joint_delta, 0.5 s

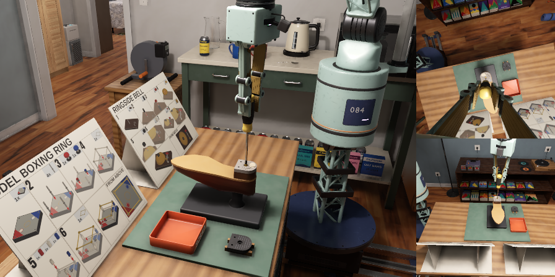R joints 41 41 82 0 57 90, 695 -572 1163, 0 0 -100, 76 -65 0, 32. Torso joints 229. Base. Camera 1602 -732 1505, -90 5 -43, 6 100 1

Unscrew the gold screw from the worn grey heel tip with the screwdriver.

R500501501499497033468 B500500500
